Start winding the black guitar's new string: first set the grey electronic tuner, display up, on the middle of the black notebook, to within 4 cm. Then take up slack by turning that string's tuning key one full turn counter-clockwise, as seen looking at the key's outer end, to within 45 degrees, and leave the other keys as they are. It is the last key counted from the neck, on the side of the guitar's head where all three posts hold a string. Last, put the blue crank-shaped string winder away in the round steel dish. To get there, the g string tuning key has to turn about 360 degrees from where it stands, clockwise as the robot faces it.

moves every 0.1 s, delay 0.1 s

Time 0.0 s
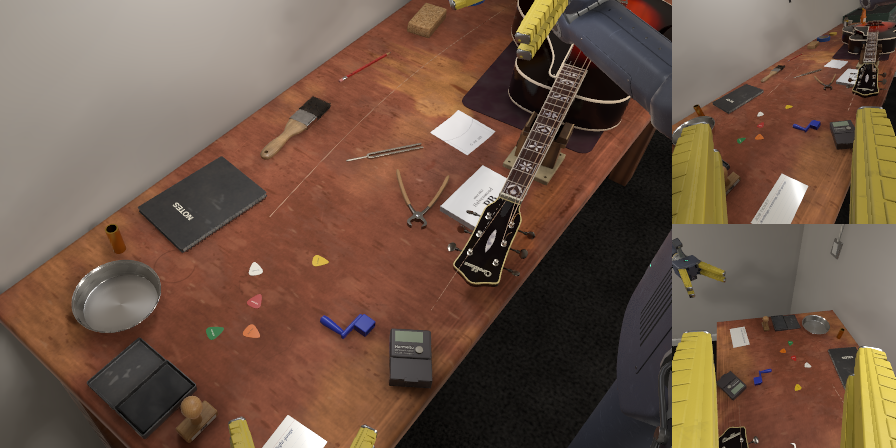C550 R546622440422536449446500584110e610667523 L489675323503518598600505496110e547709222

hold
R497505497501499499500
R493514493504498496500
R488525487507496493500
R483535481510493491497
R480543478511492490500
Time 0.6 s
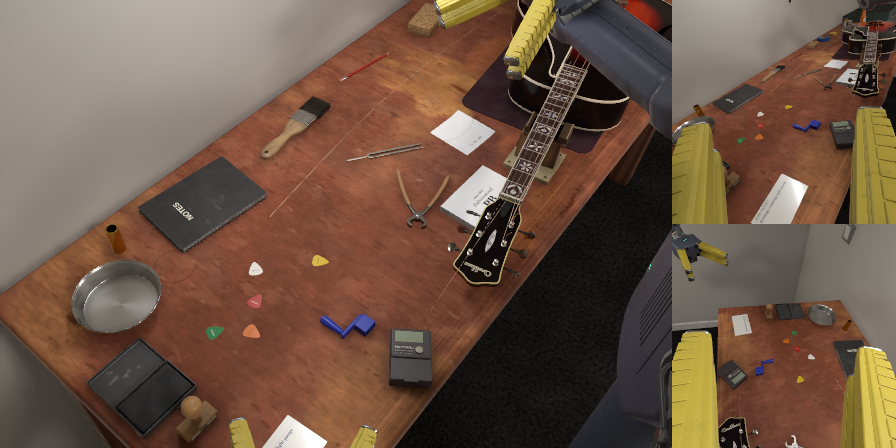C550 R542630436427545449442498581108e607666522 L489675323503518598600505496110e547709222

R478546477512492489500
R478547475513492488500
R478547474513492487497
R479547474513491487500
R480547475513491488500e459498479
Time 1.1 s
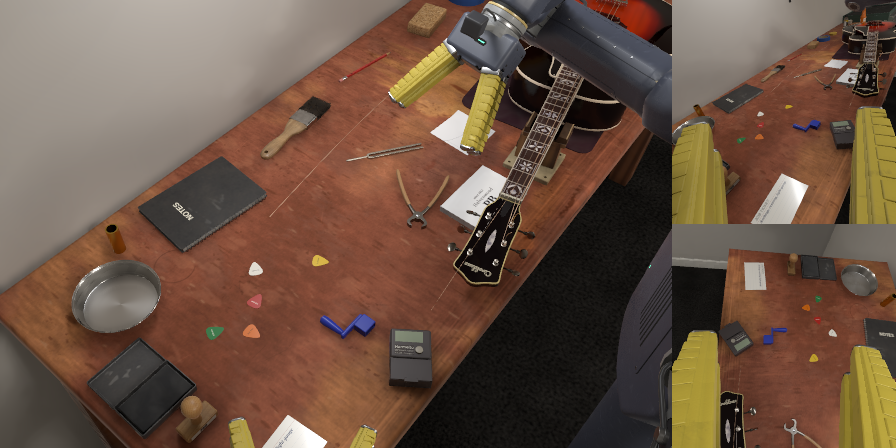C550 R530655423448571452428495570104e590665516 L489675323503518598600505496110e547709222

R482548474514492488500e459498476
R484548473514492488497
R487548473514491487500
R491549473514491487496
R495550473511489490500
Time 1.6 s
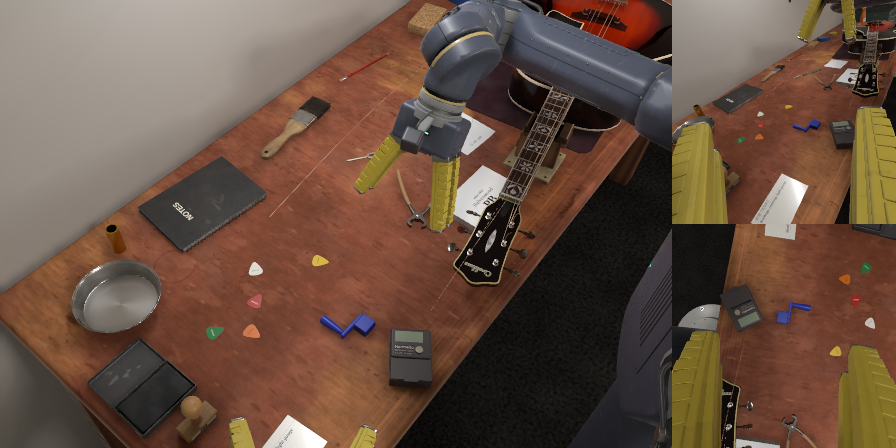C550 R521682408475591467416497555100e567663503 L489675323503518598600505496110e547709222

R499550473506486494496
R503550474500484498500e491535484
R508550474495481501497
R511548476492481502500
R514544478492482502500
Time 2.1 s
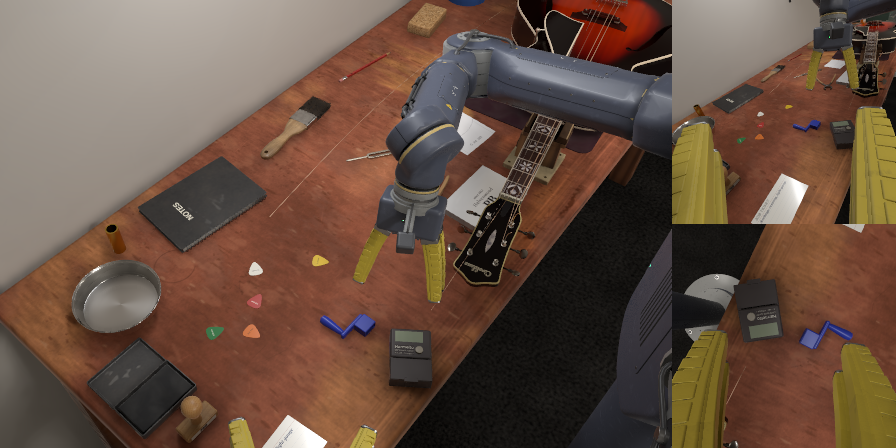C550 R523710393491594466404501527092e558675491 L489675323503518598600505496110e547709222

R513535483494486502500
R511524489495490502500
R506513494497494501500
R502505498499498500497
R500501499500500500497
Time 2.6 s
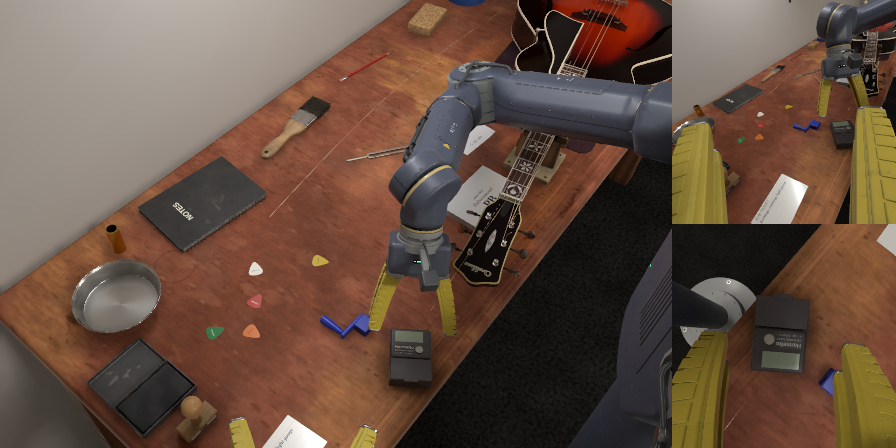C550 R528724386497590457400500507092e563690490 L489675323503518598600505496110e547709222

hold
hold
hold
hold
R500509496
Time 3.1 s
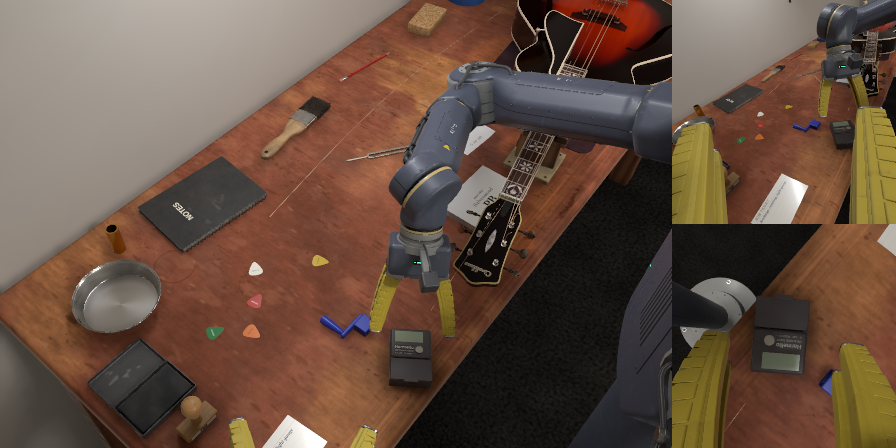C550 R528724386497590457400500507090e563690490 L489675323503518598600505496110e547709222

R500519492
R501525489
R501527488
R501525489500499500500
R500520492
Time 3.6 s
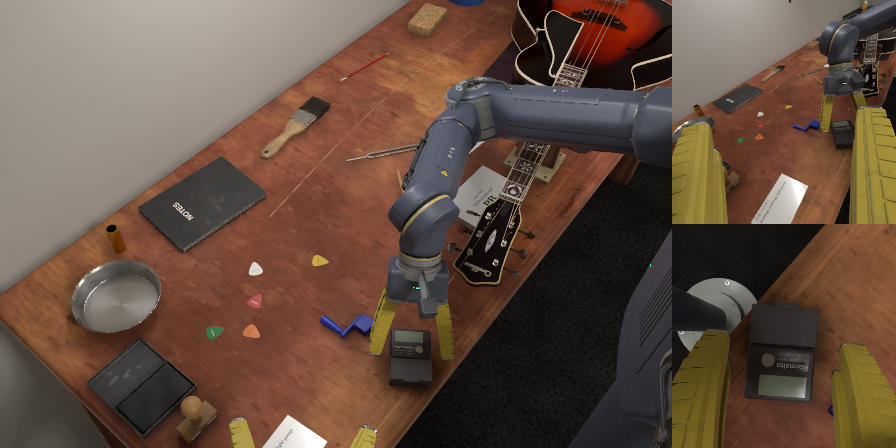C550 R529735381497590457400500507090e563696486 L489675323503518598600505496110e547709222

R500511496e502510495
R500503498
hold
R500499500500500500467
hold
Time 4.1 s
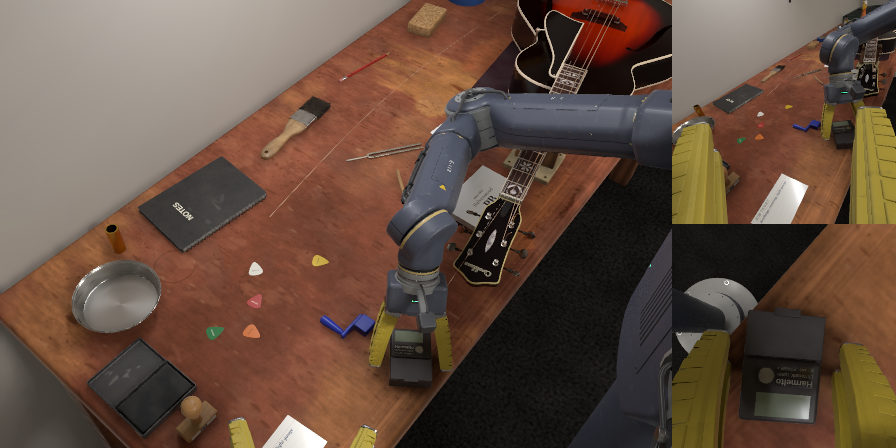C550 R528739379498590457400500506090e563701484 L489675323503518598600505496110e547709222

hold
hold
hold
hold
hold
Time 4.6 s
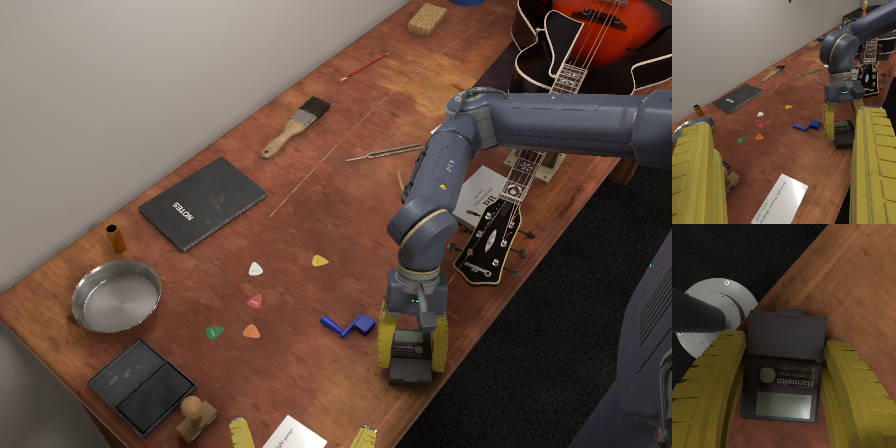C550 R529739380498590456400500506066e563700484 L489675323503518598600505496110e547709222

hold
R499490501500502500500
R497477502500503500500
R493463505500505500500
R489455510500507500500
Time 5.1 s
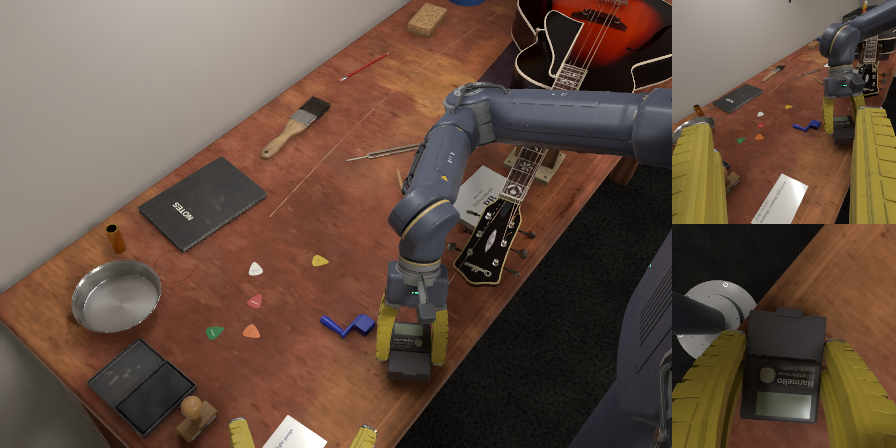C550 R528733380496590456400500510066e562698484 L489675323503518598600505496110e547709222

R478458520500512500500
R468467529500516500500
R460481535500517500500e507488513
R456492538500517500500
R455498540500517501500
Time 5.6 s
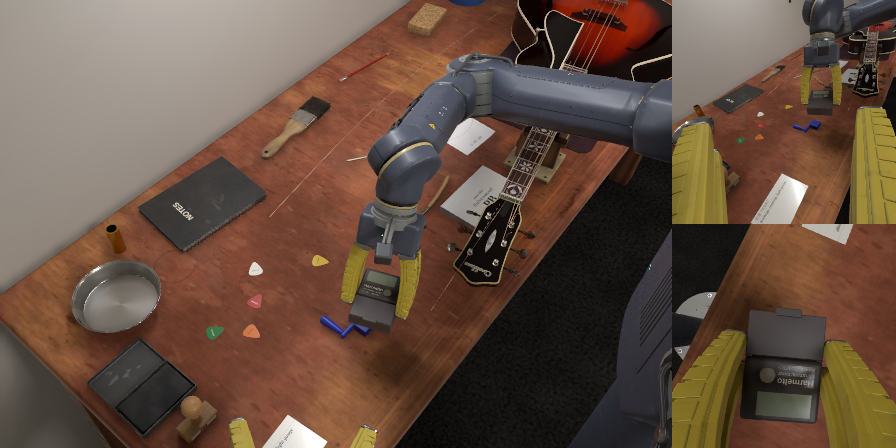C550 R512716394485590459406501535066e561686490 L489675323503518598600505496110e547709222

R456500541500517501500
R456500540500517501500
R455501540501517501500
R455501540501517501500e498498499
R455500540501517501500
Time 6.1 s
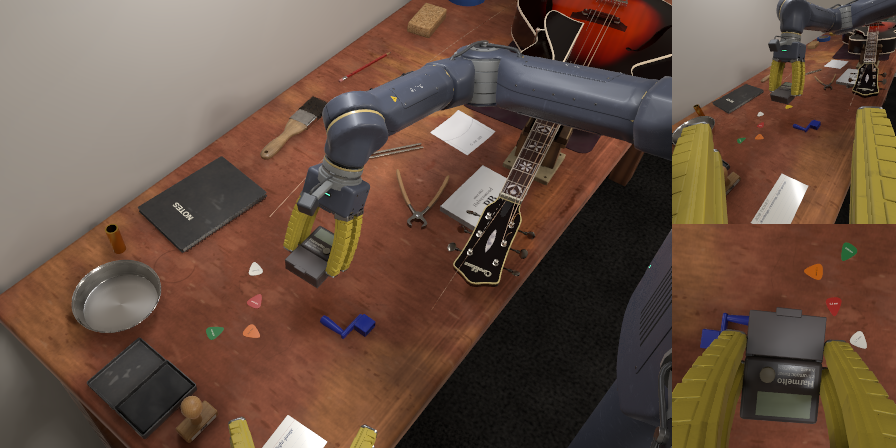C550 R487715416473590465422501562066e564683494 L489675323503518598600505496110e547709222

R456500540501517501500
R455500540501517501500
R455500540501517501500
R455500539500517501500
R455500540501518501500
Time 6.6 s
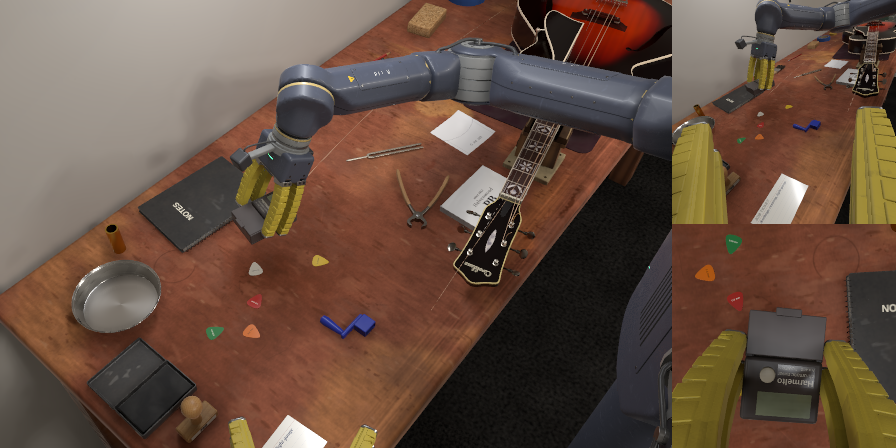C550 R463715438464590476445501584066e560680492 L489675323503518598600505496110e547709222

R455500540501518501500e482494482
R456503539501517501500
R458506538501516501500
R463512533501513501500
R470518526501510501500
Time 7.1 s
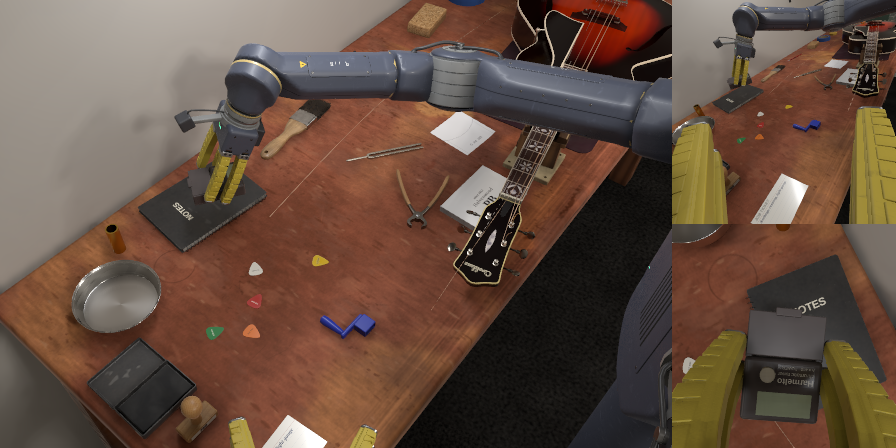C550 R439717459458590487473501596066e550676482 L489675323503518598600505496110e547709222

R479519519502506501500
R487516512502503501500
R493510505
hold
hold
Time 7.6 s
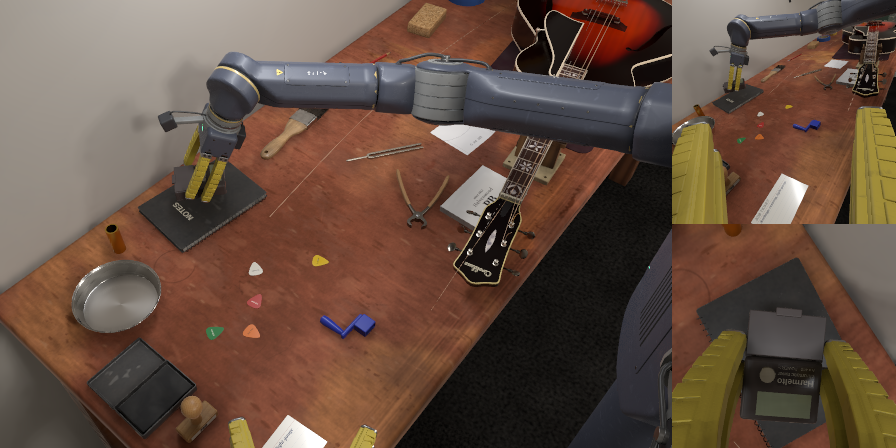C550 R431725467457590492481500598066e543675472 L489675323503518598600505496110e547709222

hold
R500509500
R500517500
R500520499
R500518499
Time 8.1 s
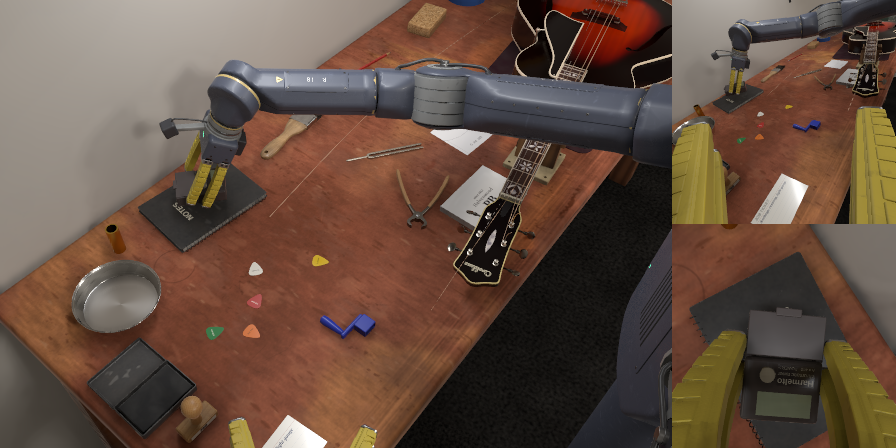C550 R431730467457590492481500598066e543677471 L489675323503518598600505496110e547709222

R500515500
R500512501500500500527
R500507500
R500502500
hold
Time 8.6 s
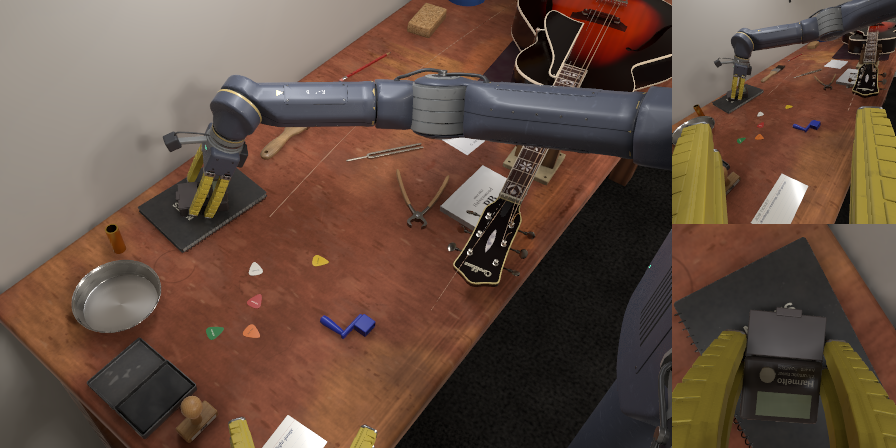C550 R431736467457590492481500598066e543681469 L489675323503518598600505496110e547709222

hold
hold
hold
hold
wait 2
R504490501
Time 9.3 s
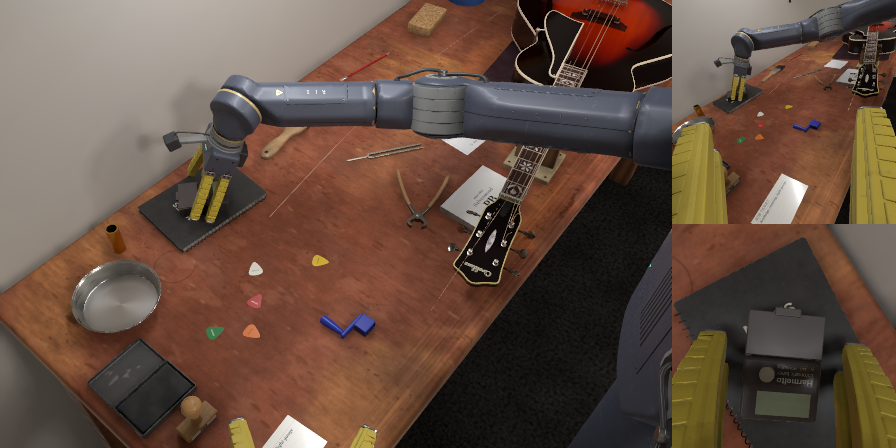C550 R431736467457590492481500598093e543681469 L489675323503518598600505496110e547709222

R508478501
R516466501e514493525
R523462498500501499491e517492529
R530469496504507494500e514483526
R535480493508514489483e507471519
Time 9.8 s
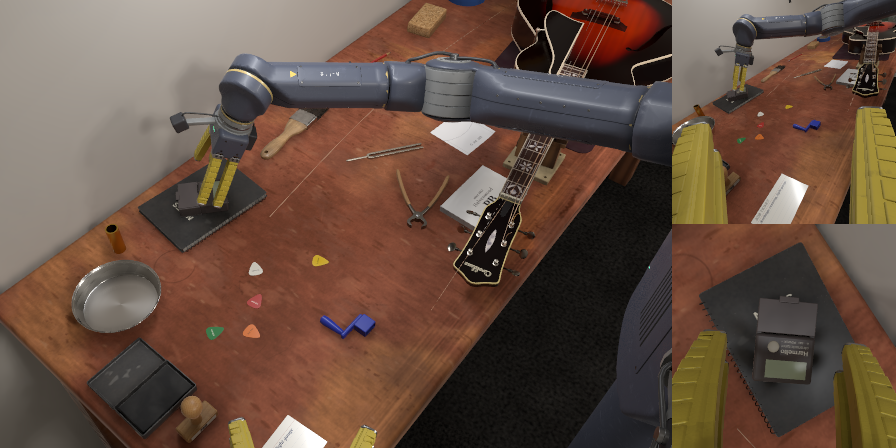C550 R438723467457590493482499598093e549678479 L489675323503518598600505496110e547709222

R540491488510518487500e501464513
R544497487510520486476e498463507
R546500486510520485500e494463500
R546500485511520485490e490464493
R546500486511520485500
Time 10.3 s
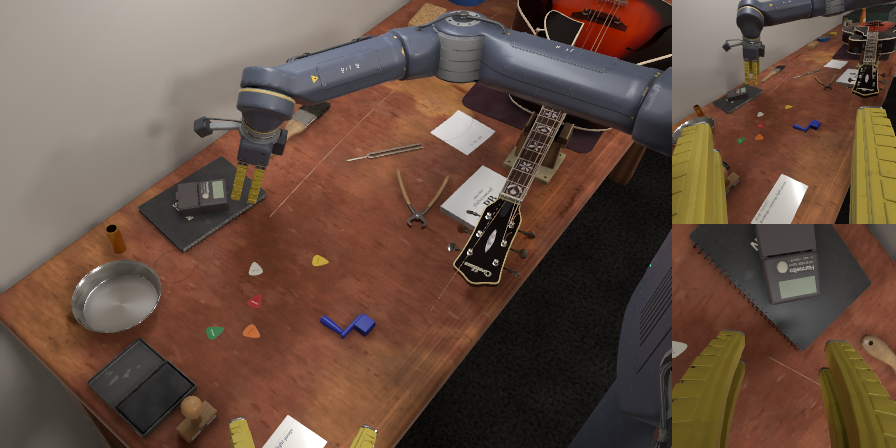C550 R460718461479596520512482598069e550661486 L489675323503518598600505496110e547709222

R546500485511520485488
R546500485511520485500
R546499484511520485488e486478480
R546499485511520485500e486476478
R545499484511520485488e487480478
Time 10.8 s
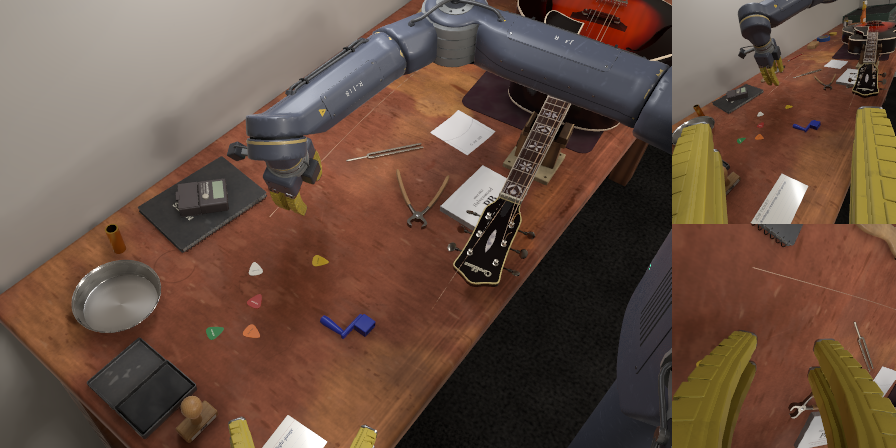C550 R485718453515590541538457582045e544648479 L489675323503518598600505496110e547709222

R546499484511521485500e488483478
R546499484511521485488
R546498484511520485500
R545499483510520486488
R544500484510520486500e495504492
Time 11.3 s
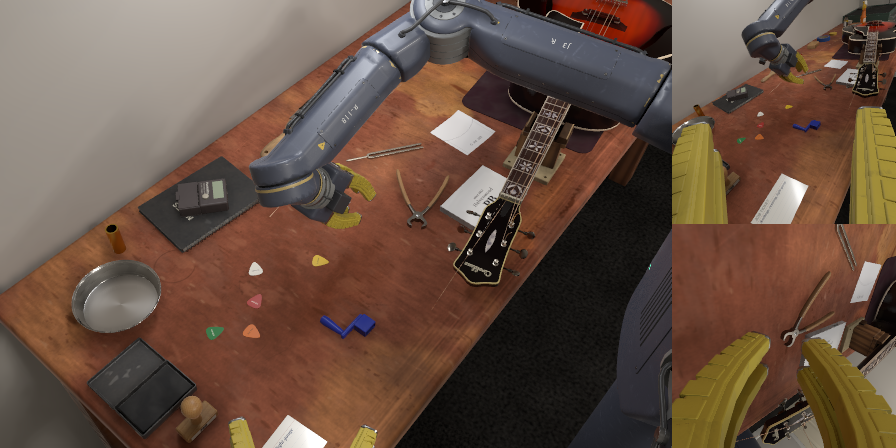C550 R510717445553572545549431553027e539641470 L489675323503518598600505496110e547709222

R541501484510519486493e495503492
R534502486509516489500e497506495
R528505489507512491500e499509499
R524510491505510492500e499512500
R521513491504509494500
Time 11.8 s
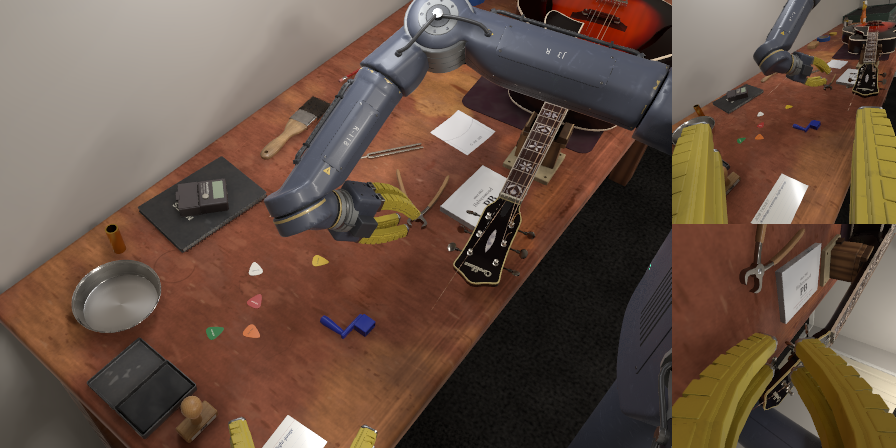C550 R530718438578551536544414525016e538644468 L489675323503518598600505496110e547709222

R519514491504509495500
R519515492504508494500
R517513493504507495500
R515511494503506496500
R509507497502504498500
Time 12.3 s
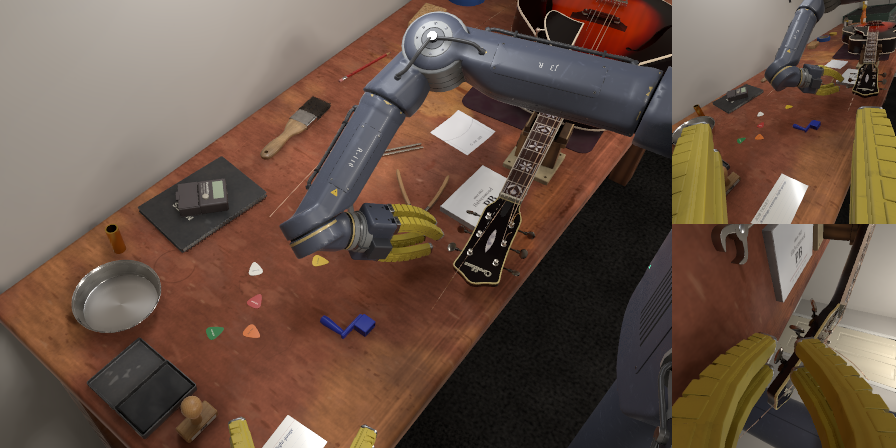C550 R541726433588539527538408512016e539655470 L489675323503518598600505496110e547709222

hold
R500500500500500500500
hold
hold
R504501501
R509503502
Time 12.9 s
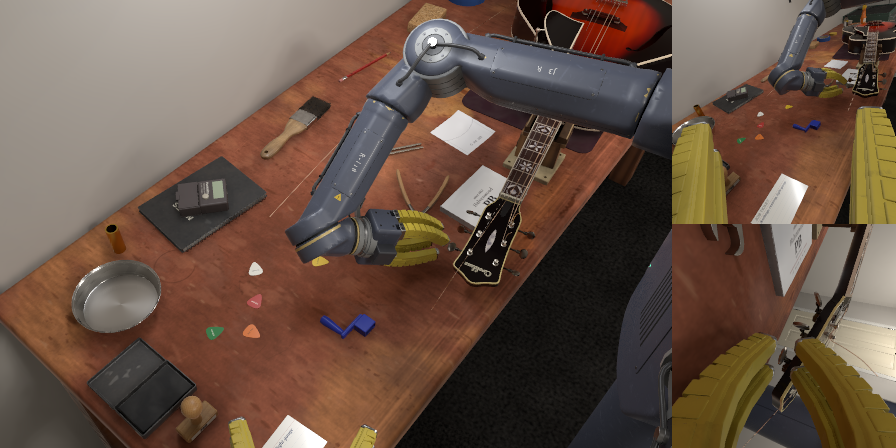C550 R543727432589537525536407509016e540658471 L489675323503518598600505496110e547709222

R511505503e504502506
R510505502e503499504
R509504502
R509503503500500500484
R506502502
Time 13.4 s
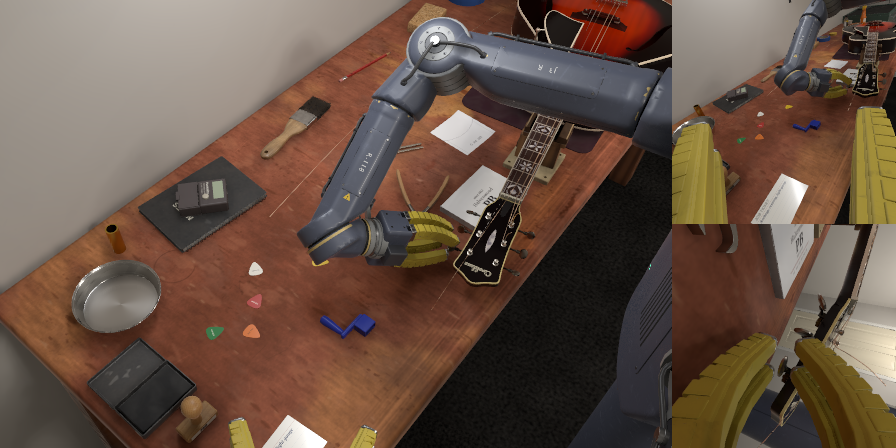C550 R549729434589537525536407509016e542660474 L489675323503518598600505496110e547709222

hold
hold
hold
hold
R500500500499500500500
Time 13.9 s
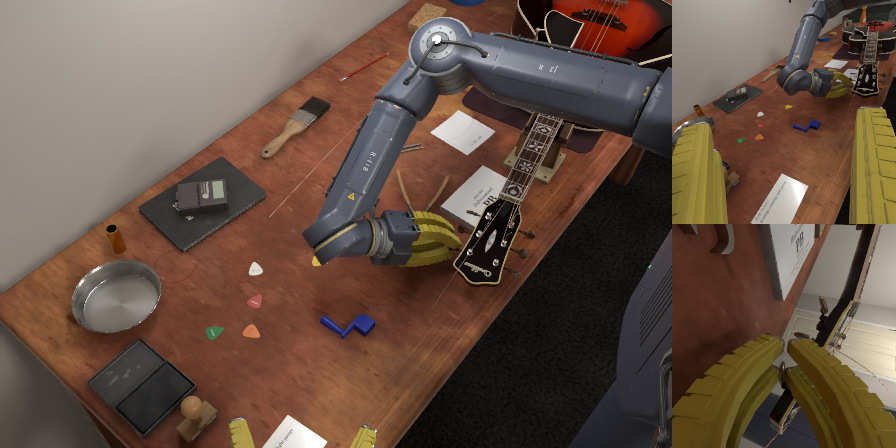C550 R550730434589537525536407509003e542660476 L489675323503518598600505496110e547709222

R500501500493496501500
R499502499485492504500
R498503499477488508500
R498503499471484512500
R497503498470483516500
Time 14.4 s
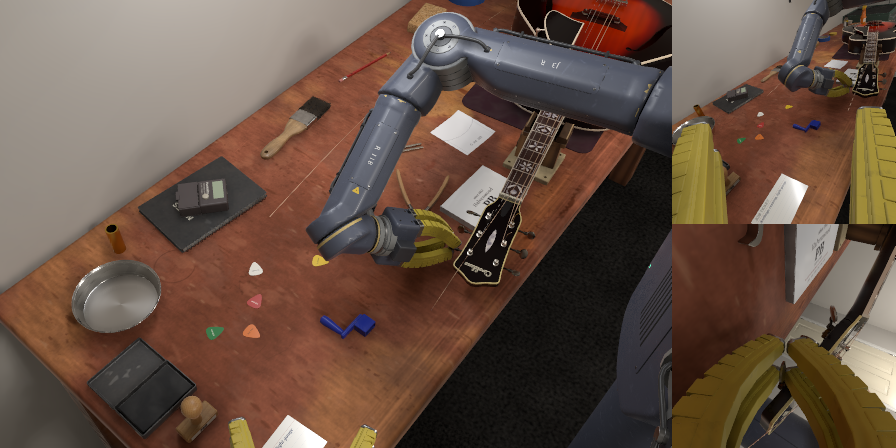C550 R550731434584548526539414532002e544659479 L489675323503518598600505496110e547709222

R497502497471484516500
R498502497469483513500
R498503496468483508500
R499503496467483503500
R499502496466484500500e524515520
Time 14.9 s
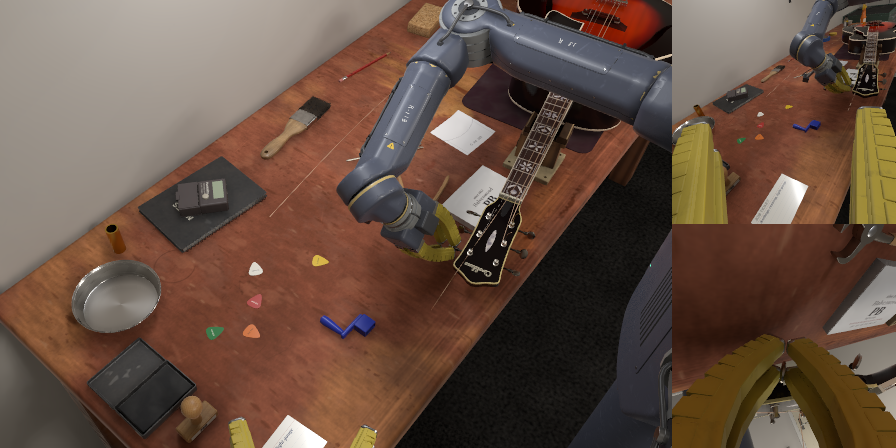C550 R548732432562578511536460584002e557659494 L489675323503518598600505496110e547709222

R499502495465485500500
R499502495465486500500
R499501495464486501500
R499500495464486503500
R500500495465484502500
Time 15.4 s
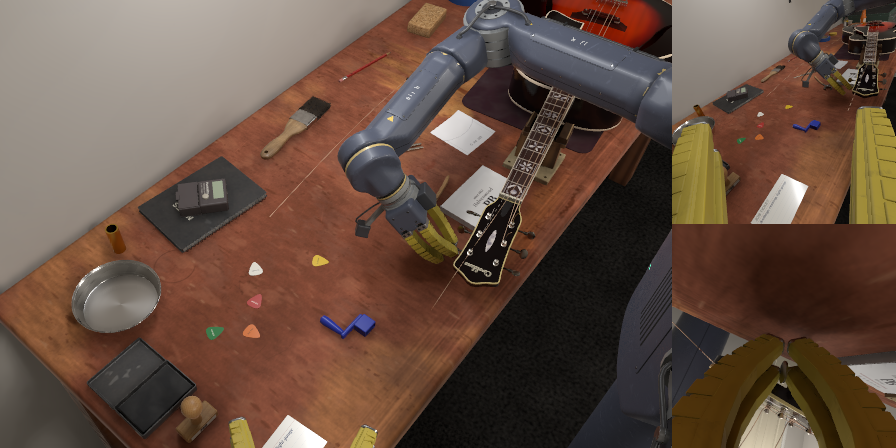C550 R548732430562575477509523597003e570667504 L489675323503518598600505496110e547709222

R500499495466482501500
R500498495468480501500
R501498495469479502500
R501497495468478502500
R501497496468479503500
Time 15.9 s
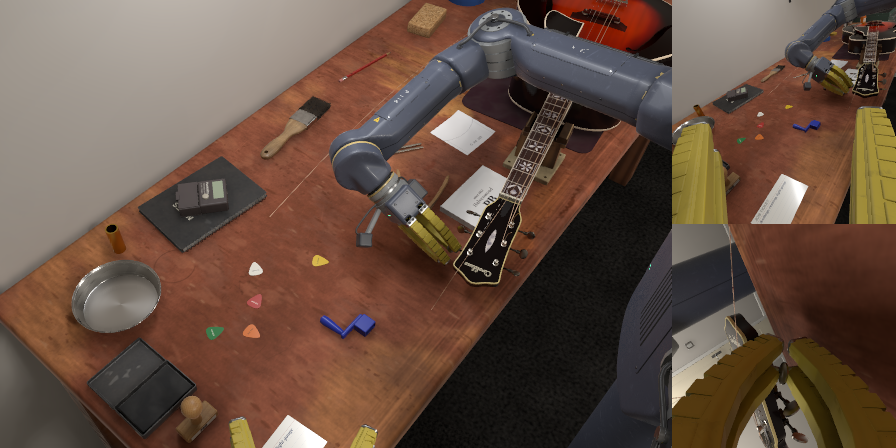C550 R549731428572555457479575562004e572674504 L489675323503518598600505496110e547709222

R501497497475484503500
R500498498483489502510
R499498498491495501508
R499499499
hold
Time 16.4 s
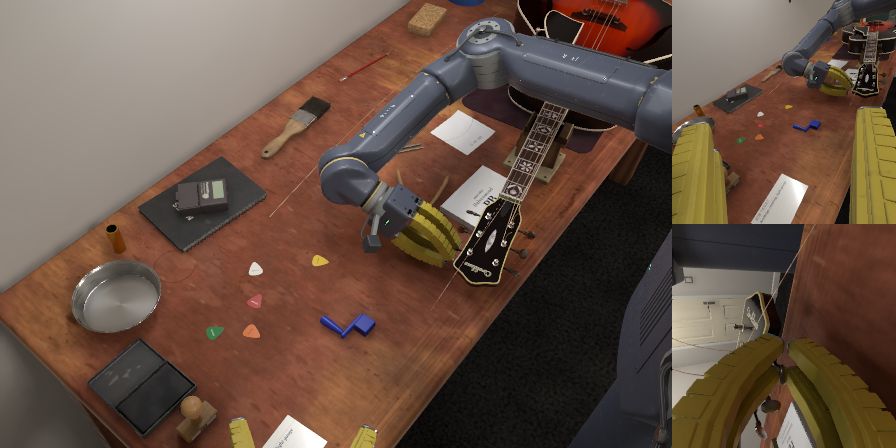C550 R549730427581541457464591520003e567676500 L489675323503518598600505496110e547709222

hold
hold
R499500500
R495500503
R490500505502501500500
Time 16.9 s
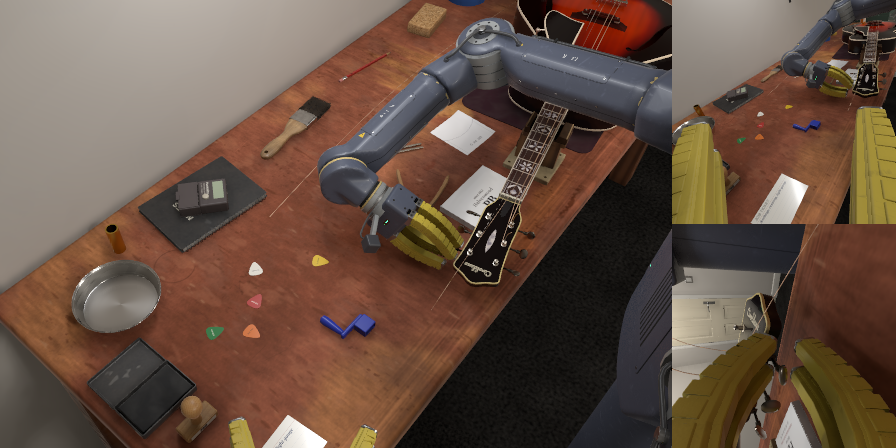C550 R549730427581541457464591520016e567676499 L489675323503518598600505496110e547709222

R489502506510505499500
R491503505520511497500
R492503506529518496500
R492503507534522497500
R494503506537524498500
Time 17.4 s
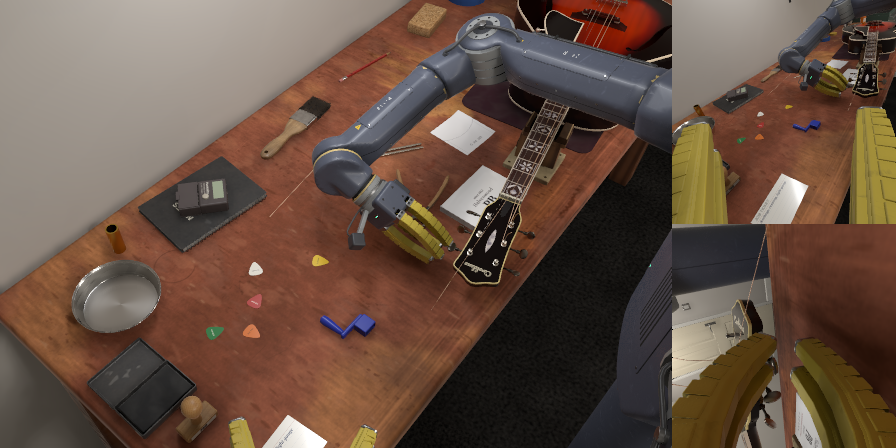C550 R544731430576550457474583550016e567673500 L489675323503518598600505496110e547709222

R497503505540525499500
R499502505541522498500
R499501505542519497500
R499501505543518498500
R500500506544518499500
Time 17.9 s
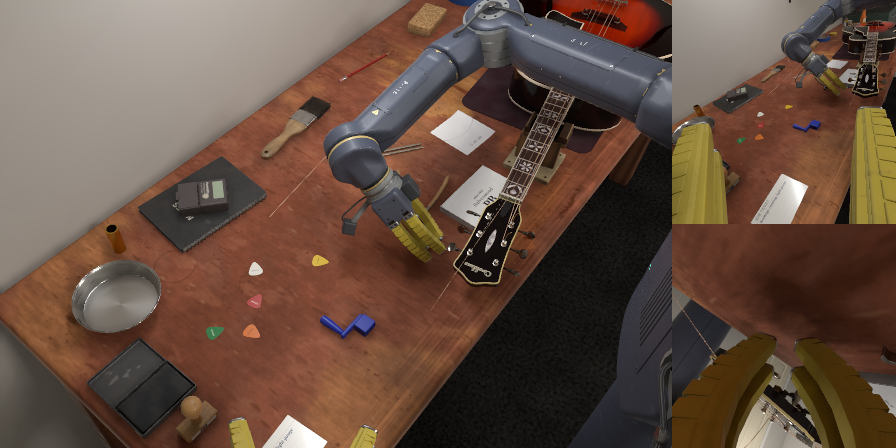C550 R542732433563574476508525597016e567665502 L489675323503518598600505496110e547709222

R501499506543519500500e475485480
R501498505543520500500e474488476
R502497505542520493500
R503497503540521485500
R503495500539522482500
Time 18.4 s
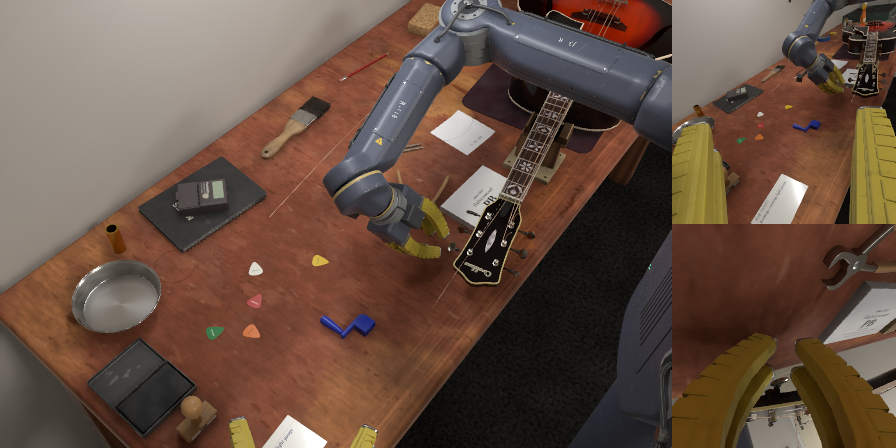C550 R543732436565574516540448576016e553657490 L489675323503518598600505496110e547709222

R504493497538521482500
R504493494532518487500
R503494493523513492500
R502496496513507496500
hold
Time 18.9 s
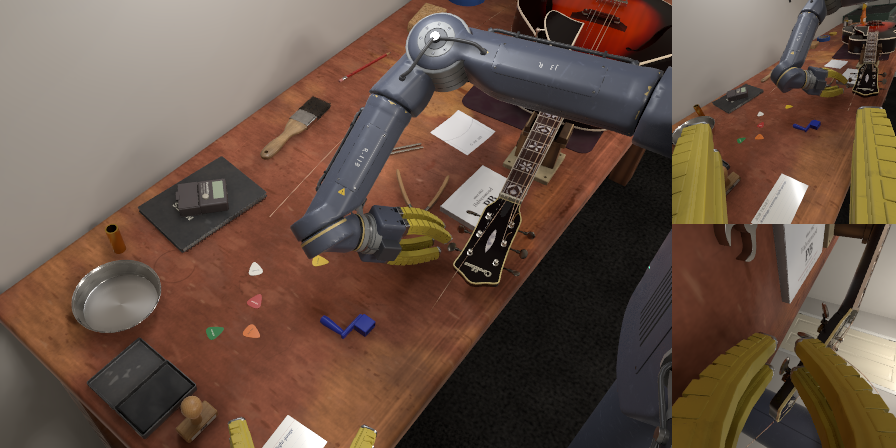C550 R545729434589539524537408513016e540657473 L489675323503518598600505496110e547709222

hold
hold
R506502500500500500500
R511504500
R512504501
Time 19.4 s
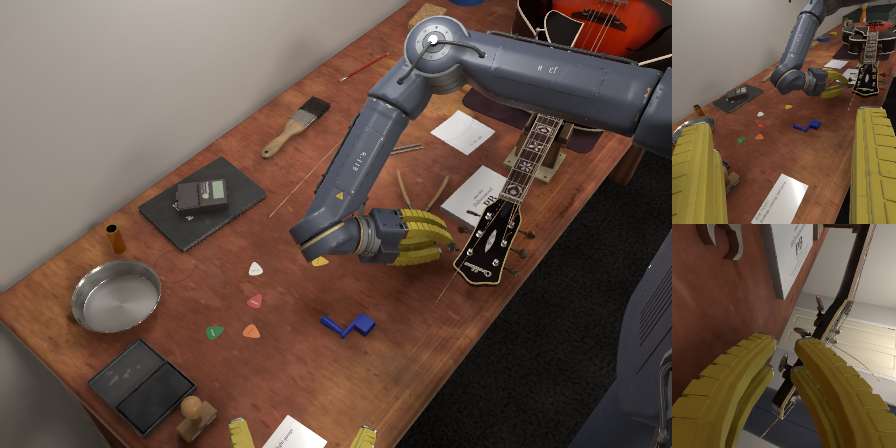C550 R546729434590537524536407509016e540658472 L489675323503518598600505496110e547709222

R510503500500500500484
R506502500
hold
R500500500
hold
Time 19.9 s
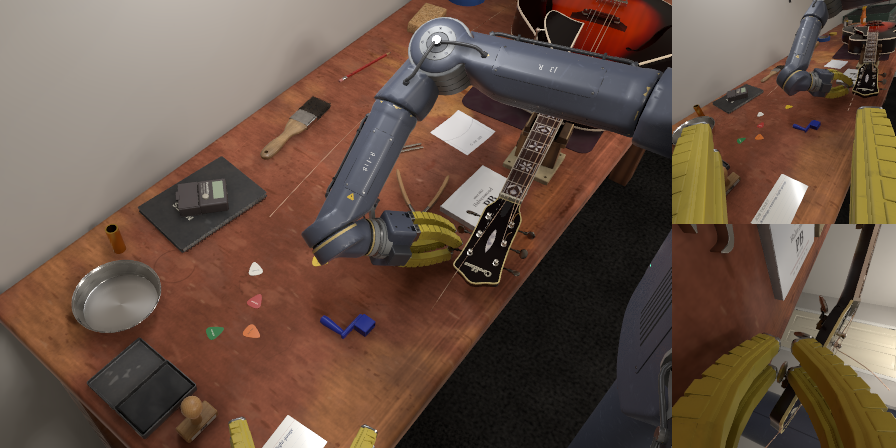C550 R550730434590537524536407509004e542660475 L489675323503518598600505496110e547709222

hold
R500500500499499501500
R500501500493496502500
R500502500485492504500
R499503499477487508500e511500516
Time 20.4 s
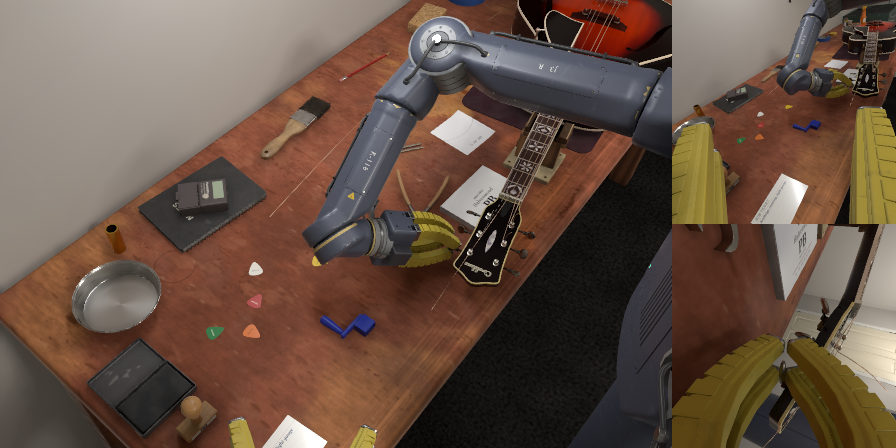C550 R550730434589539525537408514002e542660476 L489675323503518598600505496110e547709222

R498503499471484512500
R498503498470483515500
R498503498471484516500
R498503497469484513500
R498503496468483508500
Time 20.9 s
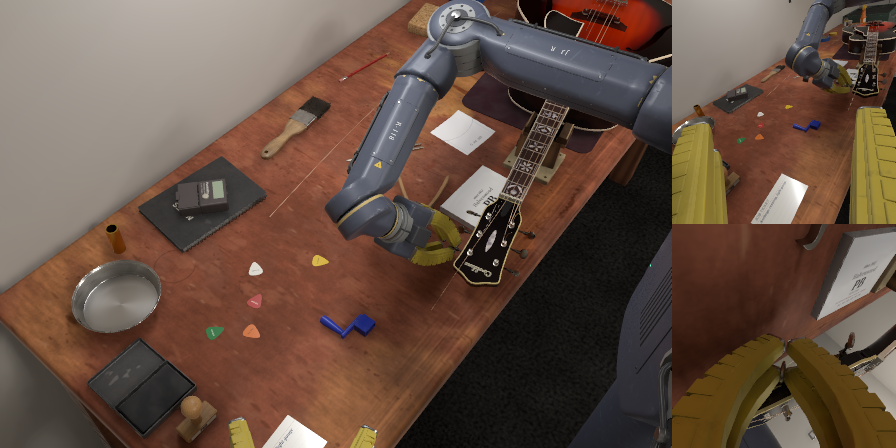C550 R549731433569570521543438566002e552659489 L489675323503518598600505496110e547709222

R499503496467483503500
R499503495466483500500
R499502495465485500500
R499502495464486500500
R499501495464486502500
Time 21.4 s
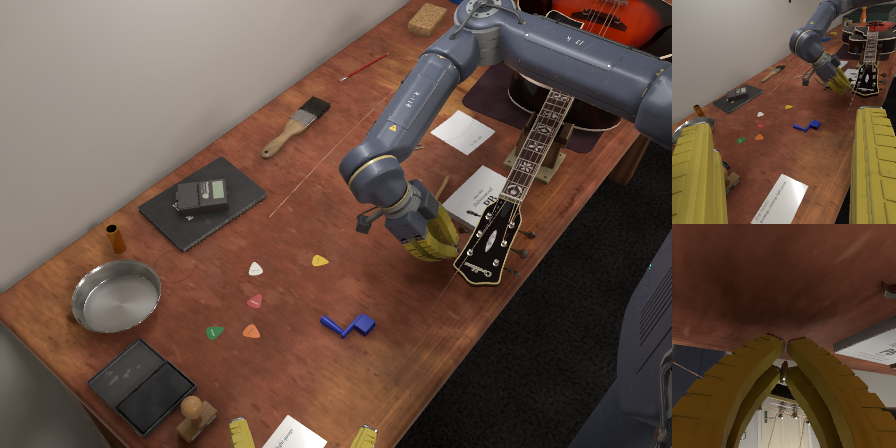C550 R548732431561579492519495598002e565663501 L489675323503518598600505496110e547709222

R499501495464486503500
R500500494465484502500
R500500494466481501500
R500499495467480501500
R500498495468479501500
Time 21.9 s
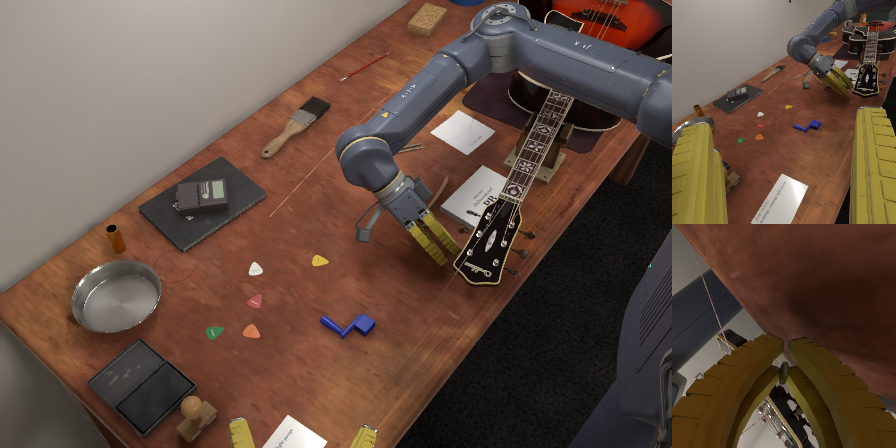C550 R548732429566564461491558581004e573672505 L489675323503518598600505496110e547709222

R501497495468479502500
R501497496468480504500
R500497497474484504500
R500498498483489502510
R499499498491494501508
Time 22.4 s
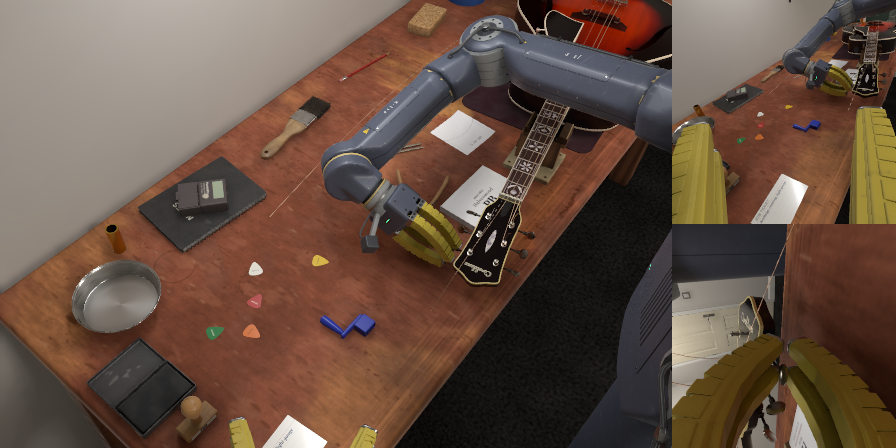C550 R549730427579543457466590529003e568675501 L489675323503518598600505496110e547709222

hold
hold
R499500499
hold
hold
